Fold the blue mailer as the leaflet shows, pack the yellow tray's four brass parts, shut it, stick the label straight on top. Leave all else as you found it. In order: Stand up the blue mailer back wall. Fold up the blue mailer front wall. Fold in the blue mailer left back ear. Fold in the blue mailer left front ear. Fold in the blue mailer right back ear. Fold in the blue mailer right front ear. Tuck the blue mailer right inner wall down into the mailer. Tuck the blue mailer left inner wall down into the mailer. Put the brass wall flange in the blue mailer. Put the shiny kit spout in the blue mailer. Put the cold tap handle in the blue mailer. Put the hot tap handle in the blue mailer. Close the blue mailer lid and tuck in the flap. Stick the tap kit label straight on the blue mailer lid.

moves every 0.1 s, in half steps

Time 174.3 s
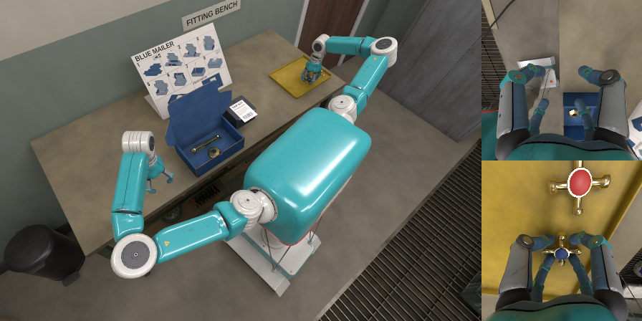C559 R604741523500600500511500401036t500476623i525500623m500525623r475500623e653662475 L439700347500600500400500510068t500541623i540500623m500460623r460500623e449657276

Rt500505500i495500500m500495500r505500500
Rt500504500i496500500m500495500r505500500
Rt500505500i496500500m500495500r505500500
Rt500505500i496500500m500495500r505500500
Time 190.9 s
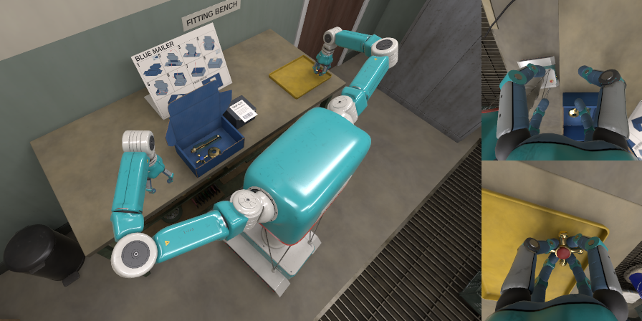C559 R619736535500600500519500402016t500485622i519500622m500514622r488500622e654662474 L439700347500600500400500510068t500541623i540500623m500460623r460500623e449657276

R501428499
R501412499
R501412499
R501428499
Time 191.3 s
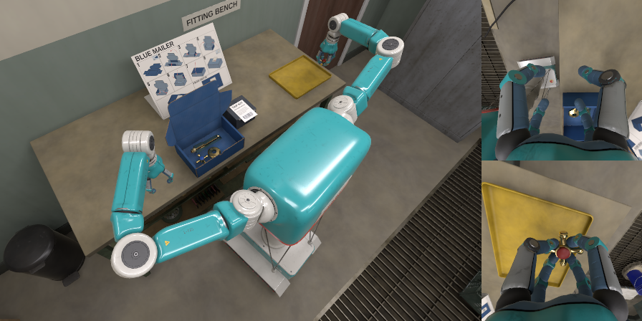C559 R619719535499600500519501402016t500485622i519500622m500514622r488500622e656659472 L439700347500600500400500510068t500541623i540500623m500460623r460500623e449657276

R501452499
hold
hold
Ri478501488r520501487
hold
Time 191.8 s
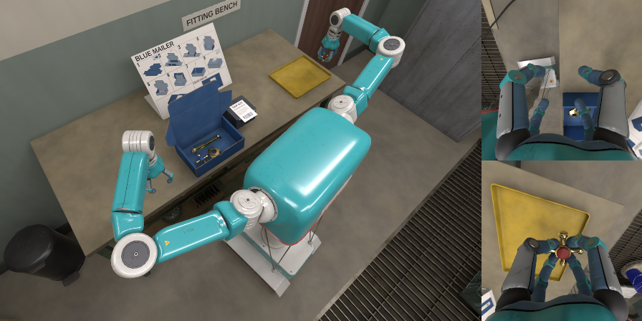C559 R619716535500600500519500402016t500485622i519500622m500514622r488500622e656659471 L439700347500600500400500510068t500541623i540500623m500460623r460500623e449657276

hold
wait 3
R481498479500502500500
R461498457500504500500
R443496438500504500500i478501488m499479488r520501488
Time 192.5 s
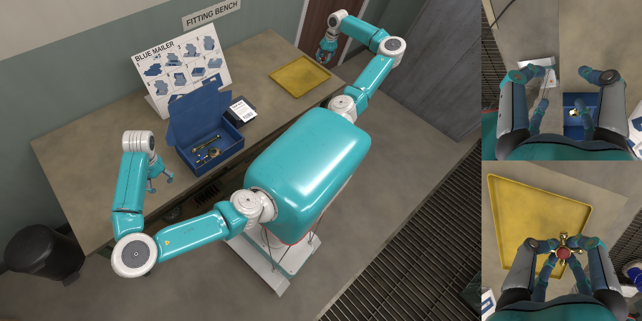C559 R615716530500600500518500402016t500485622i519500622m500514622r488500622e657658470 L439700347500600500400500510068t500541623i540500623m500460623r460500623e449657276

R433496426500506500500
R427496420500506500500i478501488m499479488r520501488
R426496419500506500500i478501487m499479487r520501487
R426496419499506501500i478501487m499479487r520501487
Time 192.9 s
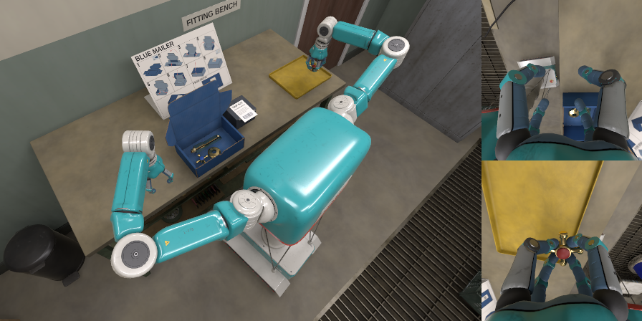C559 R600716514500600501513501401016t500485622i519500622m500514622r488500622e658657469 L439700347500600500400500510068t500541623i540500623m500460623r460500623e449657276

R425496420497506500500i478501488m499479488r520501488
R425496420497506500500i478501488m499479488r520501488
R425498420499508501500i478502488m499479488r520502488
R427498420499508501500i478502488m499479487r520502488
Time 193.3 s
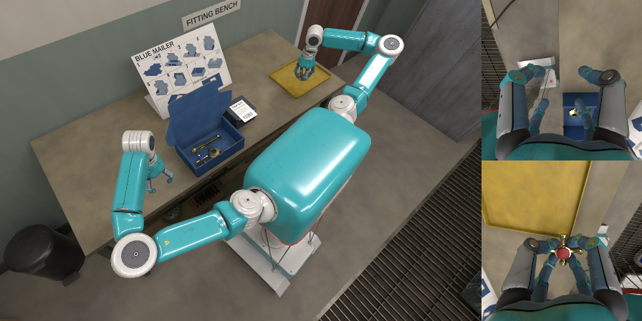C559 R583715497500600500509500400016t500485622i518500622m500514622r488500622e653658474 L439700347500600500400500510068t500541623i540500623m500460623r460500623e449657276

R427496420500506500500i478502488m499479487r520502488e452504536
R426496419500506500500i478502488m499479487r520502488
R425496420500506500500i478502488m498479488r520502488
R427498420497506500500i478502488m498479488r520502488
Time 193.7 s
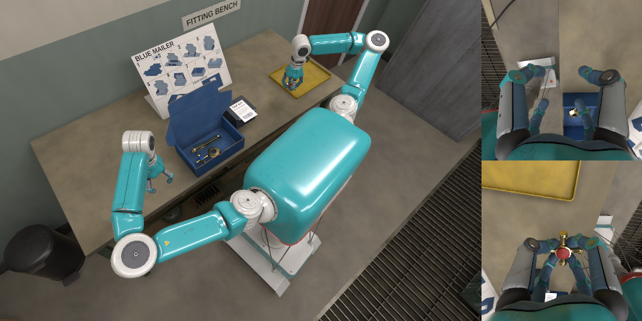C559 R567715479500600501504501400016t500485622i518500622m500514622r488500622e640660482 L439700347500600500400500510068t500541623i540500623m500460623r460500623e449657276

R426496421497508500500i478502488m498479488r520502488
R426496421499508501500i478502488m498479487r520502488
R427496420500506500500i478502488m498479487r520502488e393498525
R427496420500506500500i478502488m498479487r520502488
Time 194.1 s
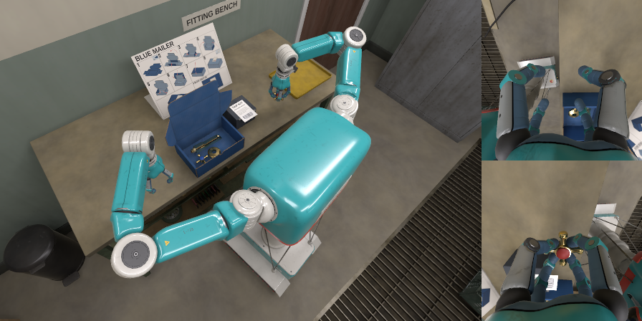C559 R551715462500600500500500400016t500485622i518500622m500514622r488500622e619661489 L439700347500600500400500510068t500541623i540500623m500460623r460500623e449657276

R425496420500506500500i478502488m498479487r520502488
R425496420499508501500t500516491i478502488m498479487r520502488
R426496421499508501500i478502488m498479487r520502488
R426496421500506500500i478502487m498479487r520502488e386490476
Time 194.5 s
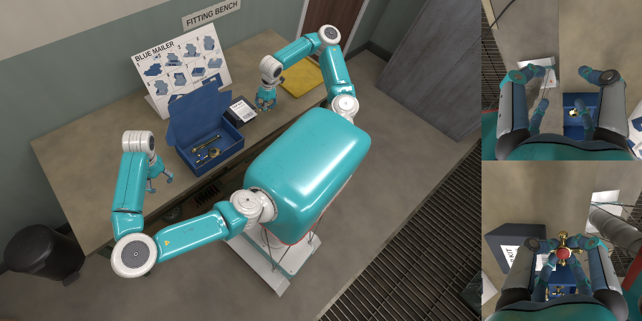C559 R535715445500600500494500400016t500485622i518500622m500514622r488500622e593661489 L439700347500600500400500510068t500541623i540500623m500460623r460500623e449657276

R424496423500504500500i478502487m498479487r520502488
R420498427500504500500i478502487m498479487r520502488
R417500430i478502487m498479487r519502488
R414500432499502501500i478502487m498479487r519502488
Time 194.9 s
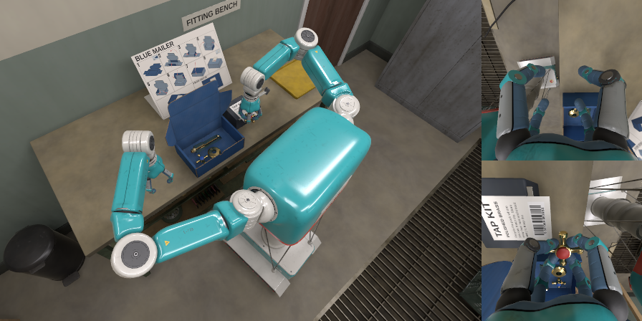C559 R517715429501600501492501400016t500485622i518500622m500514622r488500622e569660480 L439700347500600500400500510068t500541623i540500623m500460623r460500623e449657276

R412500436i478502487m498479487r519502488
R412502439i478502487m498479487r519502488e420502435
R416508444i478502488m497479488r519502489e429502434
R437532457i478502488m497479488r519503489
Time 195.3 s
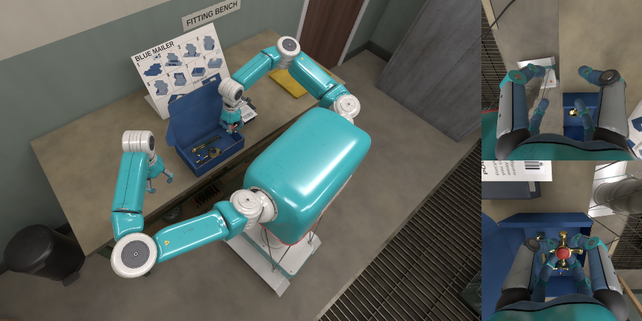C559 R501716417501600500491500400016t500485622i518500622m500514622r488500622e551661466 L439700347500600500400500510068t500541623i540500623m500460623r460500623e449657276

R463556474i478503487m497479487r519503488
R486572491i478503487m497479487r519503488
R497574497i478503488m497479487r519503489
R501566499i478503488m497479487r519503489
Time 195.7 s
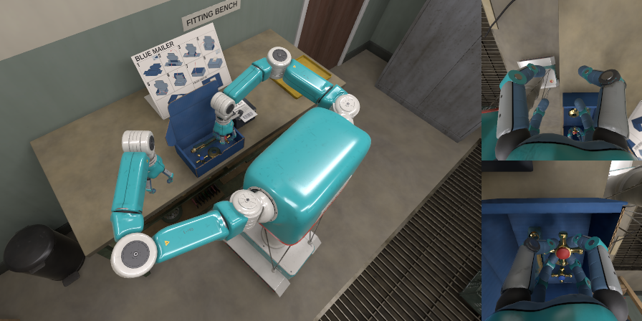C559 R493732412500600500491500400016t500485622i518500622m500514622r488500622e546669462 L439700347500600500400500510068t500541623i540500623m500460623r460500623e449657276

R503554500i478503488m497479487r519503489
R503538500i478503488m497479487r519503489
R503526500t500512494i483502492m498484491r515502492
R501512499t500504498i494501498m499494498r505501498
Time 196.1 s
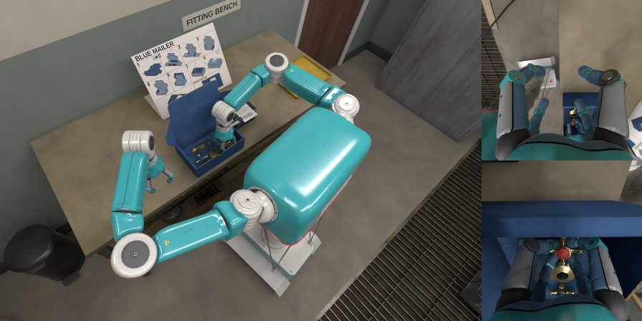C559 R494741412500600500491500400016t500485622i519500622m500514622r488500622e545675462 L439700347500600500400500510068t500541623i540500623m500460623r460500623e449657276

Rt500499500i501500500m500501500r499500500
Rt500498500i502500500m500502500r498500500
Rt500496500i503500500m500503500r497500500
Rt500495500i504500500m500504500r496500500
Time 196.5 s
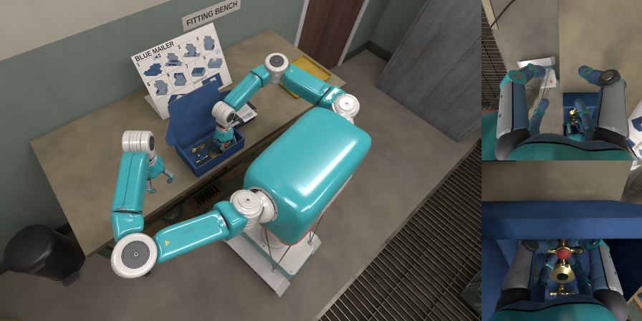C559 R494741412500600500491500400019t500484622i520500622m500516622r486500622e545675462 L439700347500600500400500510068t500541623i540500623m500460623r460500623e449657276

Rt500490501i509500501m500509501r488500501
Rt500489501i511500501m500511501r486500501
Rt500490502i512500502m500511501r486500501
Rt500492502i510500502m500509501r489500501
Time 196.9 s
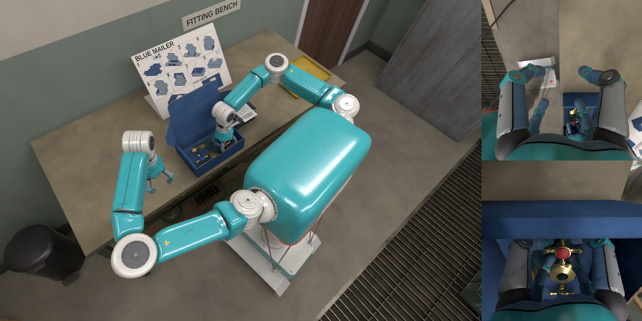C559 R494741412500600500491500400034t500476622i526500622m500523622r477500622e545675462 L439700347500600500400500510068t500541623i540500623m500460623r460500623e449657276

Rt500496502i502500502m500505501r495500501
Rt500501500i498500500m500496499r504500499
Rt500507498i488500497m500486496r514500496
Rt500513494i480500492m500478491r522500491
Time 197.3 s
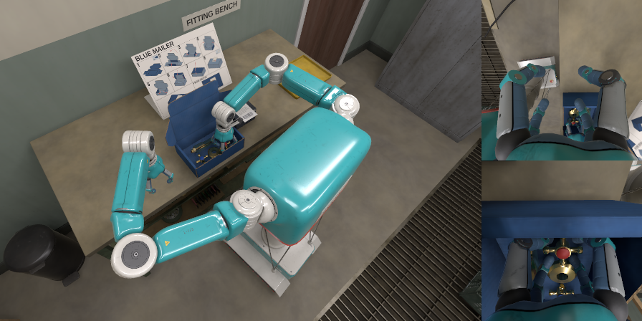C559 R494741412500600500491500400035t500475622i526500622m500523622r476500622e545675462 L439700347500600500400500510068t500541623i540500623m500460623r460500623e449657276

Rt500514495i481500492m500481492r520500492
R501496499t500489503i512500503m500515504r487500504
R501472499t500475504i526500505m500531506r471500506e503476500
R501446499t500464502i538500502m500541503r461500503e503464500
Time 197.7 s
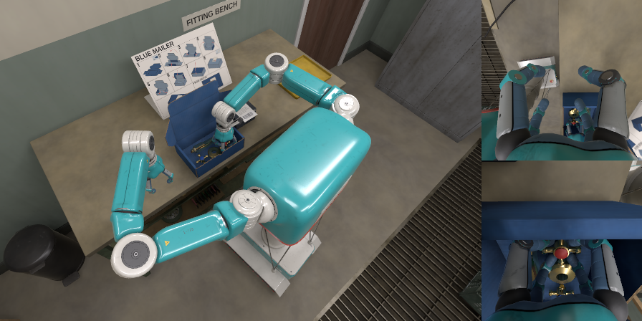C559 R494740412500600500491500400043t500471623i528500622m500527623r474500622e545673462 L439700347500600500400500510068t500541623i540500623m500460623r460500623e449657276

R501420499t500479500i522500501m500523500r477500501e508454500
R503404500t500494499i508500499m500508499r491500499 L504498502
R513398505i499500500m500499500 L517500522501500501500
R528402515t500503500i498500500r501500500 L535506544504500504500
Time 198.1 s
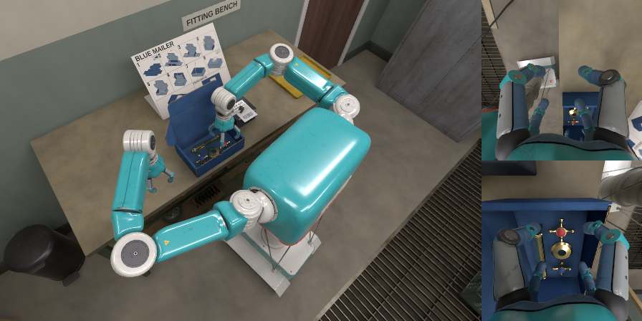C559 R494721412500600500491500400083t500452623i548500623m500548623r453500623e548663463 L440700349499600501400499510068t500541623i540500623m500460623r460500623e448657277

R550418531 L549510566508500506500
R566432543m500499500 L560514581508500506500
R573438547496506501500 L565516587508500506500
R568436549490516501500e582472552 L565518589508500506500e472498591
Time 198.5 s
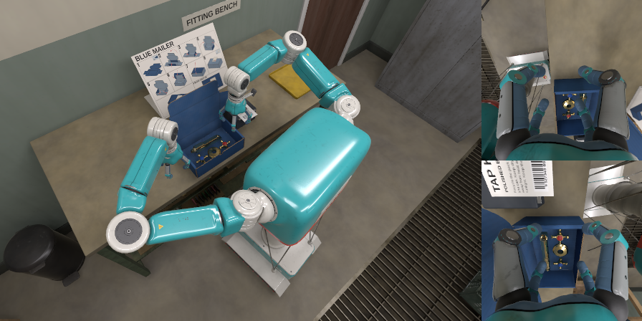C559 R507705421499600499489499401080t500453623i547500623m500547623r453500623e560656472 L452704366495600506401494509068t500541623i540500623m500460623r460500623e441658292

R561428547479534503500 L562520589507500505500e478498601
R552420545470548506500 L562524589506500503500e484504607
R540422544463558507500 L561530588e493510614
R525424542459562505500 L556534582
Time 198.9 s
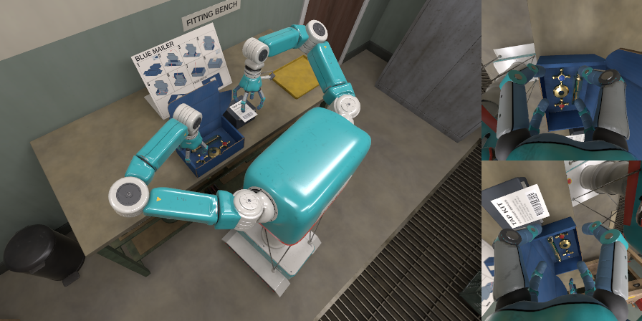C559 R518690431491598480458478412080t500453623i547500623m500547623r453500623e581652482 L465710385492599509401491509068t500541623i540500623m500460623r460500623e438658315

R503430536457564506500 L538548557
R477438531459566508500 L520562531
R446450524460564507500 L505572512
R424460520460562507500e497502500 L500574503501500499500
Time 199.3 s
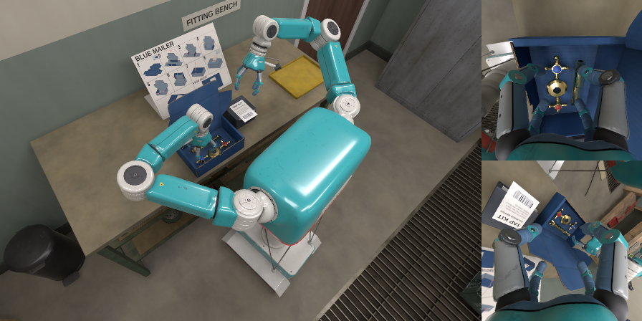C559 R513676438471587460426453452080t500453623i547500623m500547623r453500623e592653486 L470723394492599509401491509068t500541623i540500623m500460623r460500623e437665327

R411470516461558508500e483500496 L500572500
R409472513464554508500 L500566497
R425478509471544507500 L500550497
R444486507480534505500 L500536500
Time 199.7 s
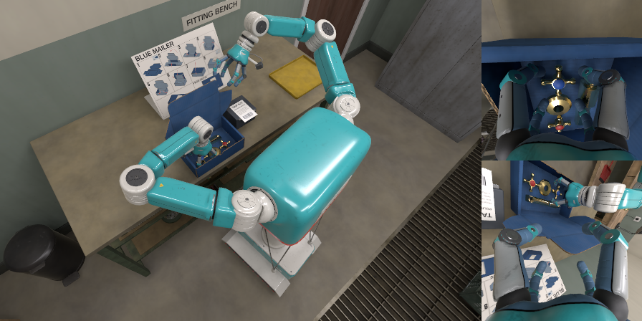C559 R493671440450573454418443497080t500453623i547500623m500547623r453500623e587653485 L470737394493599509401492509068t500541623i540500623m500460623r460500623e436673328

R470490503489518502500 L501526501
R492494500496506501500 L501524499
L499514499
hold
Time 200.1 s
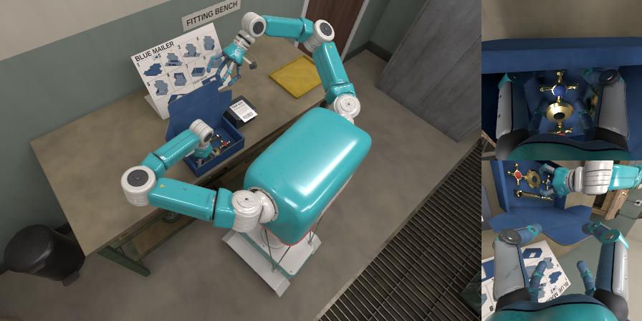C559 R490670441446571455419442507080t500453623i547500623m500547623r453500623e585653485 L470741394493599509401492510068t500541623i541500622m500459622r460500623e436675329

hold
hold
R489514488 L500512497m500500502r499500501
R477530478501500501500 Li500500502
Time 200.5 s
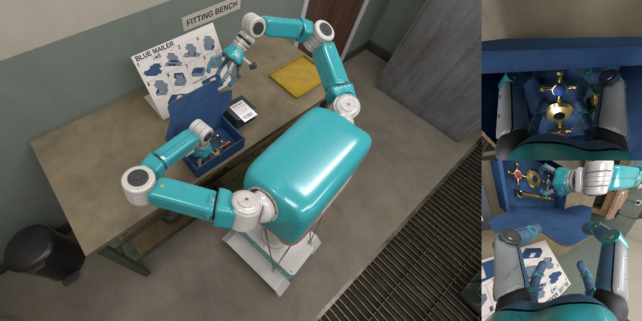C559 R489670441445571455419442507080t500453623i547500623m500547623r453500623e585654485 L470741394493599509401492510068t500541623i541500622m500459622r460500623e436675329

R469540472
R467540470501498501500 Lm500499502r499500500
R470538476507494505500
R475530485514486509500
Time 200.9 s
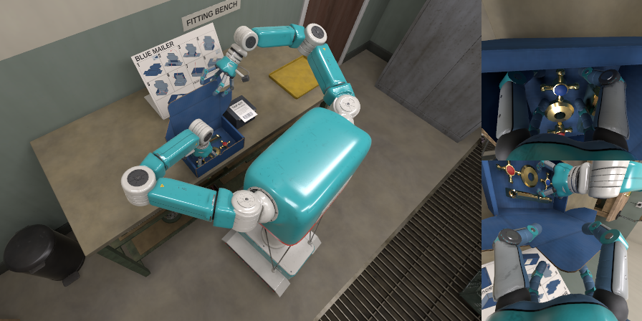C559 R483679435445571455420441505080t500453623i547500623m500547623r453500623e578657483 L470741394493599509401492510068t500541623i540500623m500460623r459500624e436675329

R486516497522472518500e487510498
R496504504531460526500 Lm500498502
R503500503536454527500
R504500496536454527500
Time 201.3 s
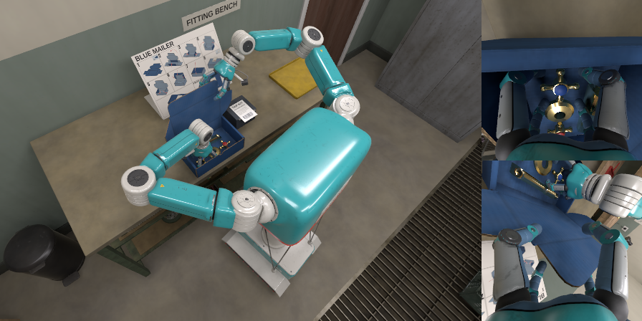C559 R481683434445571455434431470080t500453623i547500623m500547623r453500623e576660484 L470740394493599509401493510068t500541623i540500623m500460623r459500624e436675329

R508502488534456529500 Li501500501r499500499
R512506481535456530500 Lm500497501
R512518481534456529500
R511532485531458526500
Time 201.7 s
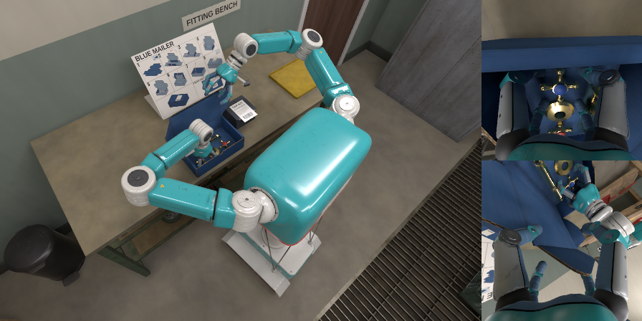C559 R483683431445571455459431441080t500454623i547500623m500547623r453500623e577663485 L470740394493599509401492510067t500541623i541500623m500460623r459500623e436675329

R509544489526468520500t500499501e507520507
R507550496516478512500t500497501m500498500 Lm500496501
R508550503
R509552510t500497500m500495500
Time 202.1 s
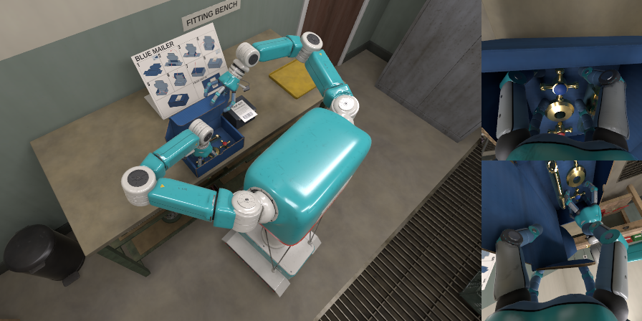C559 R486693429445570455481437425084t500454624i547500623m500552623r453500623e579667486 L470740394493599509401492509067t500541623i541500623m500460623r459500623e436676329

R509548516497502497500m500492500
R506544519495508494500t500498500m500490500 Lm500495501r500500501
R504530513495508494500t500503500i495500500m500493501r505500500
R504512510497504494500t500507499i490500499m500488500r510500499
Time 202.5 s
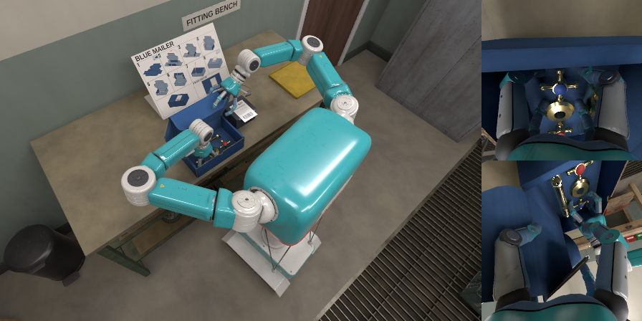C559 R487700432445570455477435427087t500453624i546500623m500554623r454500623e581672488 L470740394493599509401492509067t500541623i541500623m500460623r459500623e436676329

R513490515t500507499 Li502500501
R527470524m500488500 Lr501500500
R537456531500500500500t500505500i494500500m500487500r506500500
R541448533t500502500i498500500m500492500r504500500e545478508 Lm500494501
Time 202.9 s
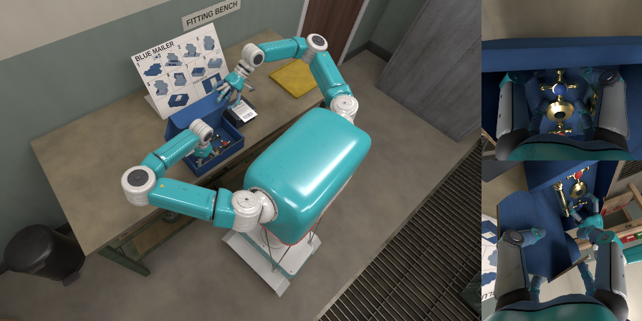C559 R492695436445571455476435428074t500461623i537500622m500548623r461500623e587670489 L470740394493599509401492509067t500541623i541500623m500460623r459500624e436675329

R541444533i501500500m500495500r501500500e546476506
R541442533t500501500i499500500m500495500r502500500e544474503
R546446539496502498500t500502500i499500500
R552450545492508497500t500491501i510500501m500504500r490500501 Li502500502r500500499
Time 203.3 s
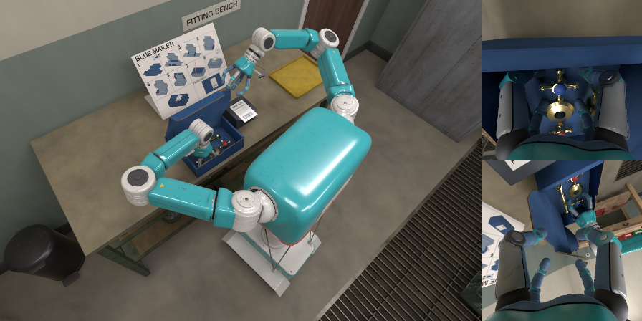C559 R501683444445570455475435429066t500463623i536500622m500542623r464500623e597665491 L470740394493599509401492509068t500541623i541500623m500460623r460500624e436675329

R557456556486514494500 Lm500493501
R552464566481518491500
R519490577476520489500 Lr499500500
R482520581476522489500e503516503 Lr498500500
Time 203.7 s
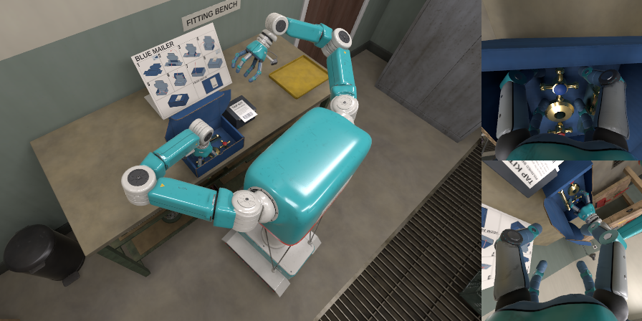C559 R511677456444568453465429439079t500454624i545500623m500546623r455500624e609665491 L470740394493599508401492509068t500541623i540500623m500460623r460500623e436675329

R453542576481518491500
R440550562486516494500
R439554542487512495500 Lm500492501
R445552523492508497500 Lr499500501
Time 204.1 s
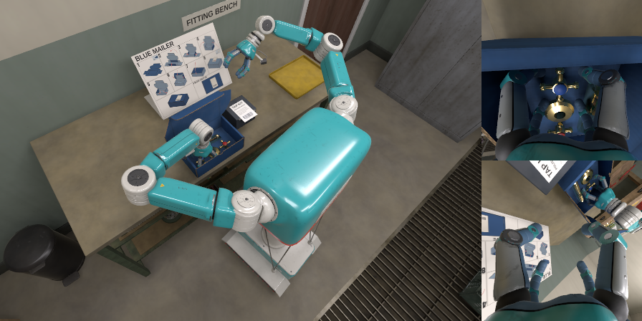C559 R501686471442565451453424455080t500453624i546500623m500547623r454500624e601671492 L470740394493599508401492509068t500541623i540500623m500460623r459500623e436675329

R453548499496506498500 Li503500501
R460542483
R463542474
R463544471e475514496
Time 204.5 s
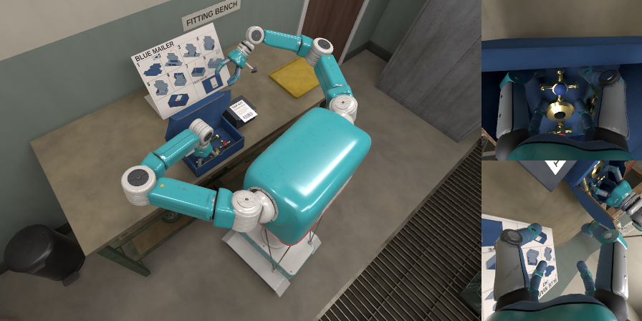C559 R490698470441564451451423459080t500453624i546500623m500547623r454500624e593677492 L470740394493599508401492509068t500541623i540500623m500460623r459500624e436675329

R463542471
R463540471
R466540474
R471534477 Lm500491502
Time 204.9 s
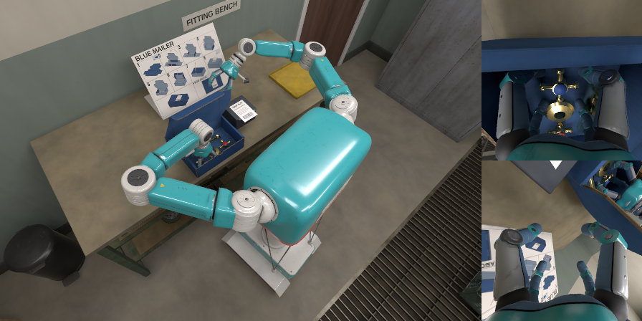C559 R482707464441564451451423459080t500453624i546500623m500547623r454500624e586680490 L470740394493599509401492509068t500541623i540500623m500460623r459500624e436675329

R484518488
R494504497 Lr500500499
Lm500491501
hold
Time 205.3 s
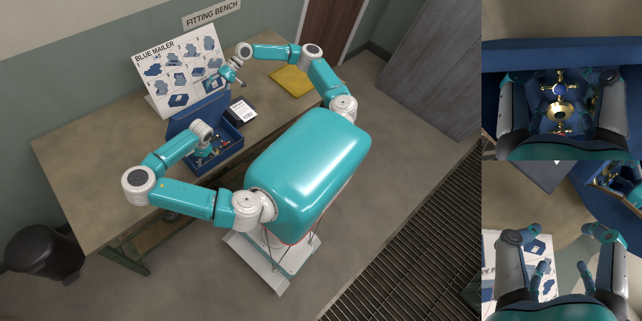C559 R480710462441564451451423459080t500453624i546500623m500547623r454500624e584682490 L470740394493599509401492509068t500541623i540500623m500460623r459500623e436675329

R503498497 Li504500501m500490501
R517498492501498501500
R532498485501496501500
R541498476501496501500
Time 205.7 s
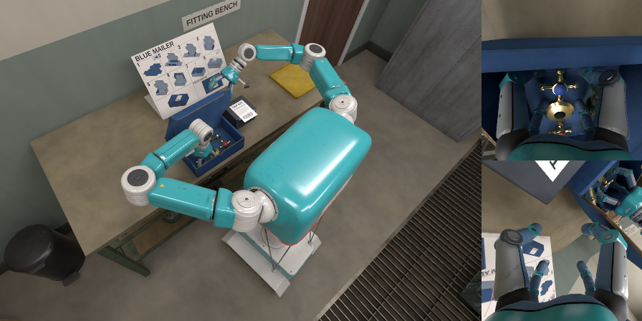C559 R484710460441564451452423458080t500453624i546500623m500547623r454500624e588682491 L470740394493599509401492509068t500541623i541500623m500460623r459500623e436675329

R538496471e531488507 Lr500500501
R529498463
R520500457501498499500
R509500451i503500499 Lm500489501
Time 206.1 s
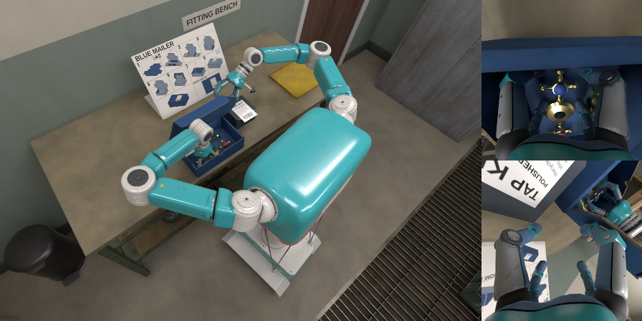C559 R491710452442565451453424456080t500453624i544500623m500547623r454500624e593680492 L470740394493599509401492509068t500541623i541500623m500460623r460500623e436675329

R497498449500500500500
R484498453i505500500
R476498459 Li504500502r499500500
R482498471i507500501
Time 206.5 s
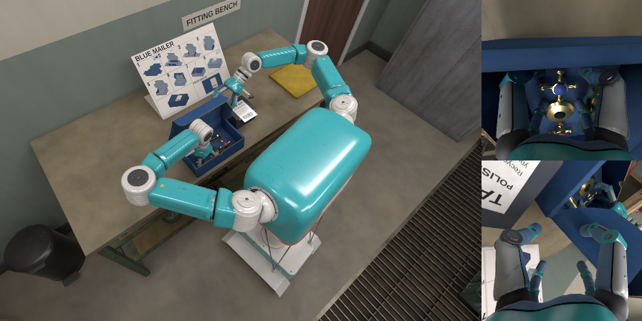C559 R488710444442565451453424456080t500453624i544500622m500547623r454500624e590679491 L470740394493599509401492509068t500541623i541500623m500460623r460500624e436675329

R489498485
R493498493i506500500
R494496497i505500500
R504492510499502499500
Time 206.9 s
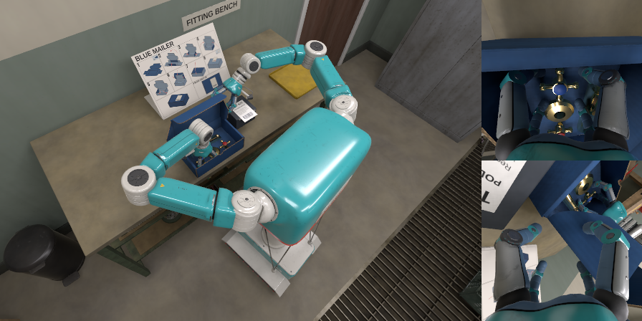C559 R488710443442565451453424456080t500453624i549500623m500547623r454500624e588679491 L470740394493599508401492509068t500541623i540500623m500460623r459500623e436675329

R516486523i502500501 L500510497m500488501r499500499
R520476531497502500500e529488506 L500488497
R517468531497502500500i499500500 L499460496i505500501
R514458528499502499500i498500500 L499422496i501500499m500499500e503450486
